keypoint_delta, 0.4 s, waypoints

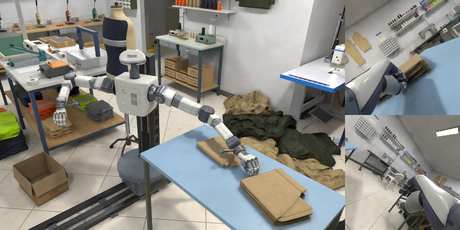R -711 893 1571, 19 74 -64, 21 -67 -71, 20, tips 15 29 124, 21 64 125, 4 65 125, -13 65 122, -27 67 109. L 426 977 1175, 26 74 -62, -28 67 69, 0, tips 14 -42 123, 21 -51 125, 4 -50 125, -13 -51 122, -27 -53 109. Base. Camera 1725, 0 46 89, 100 0 0

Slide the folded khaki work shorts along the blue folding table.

R500500500501497496500503502t500500500i500500500m500500500r500500500l500500500 L498494506486530531512470470t499534503i502467504m499464504r498464503l496469501 B500500500
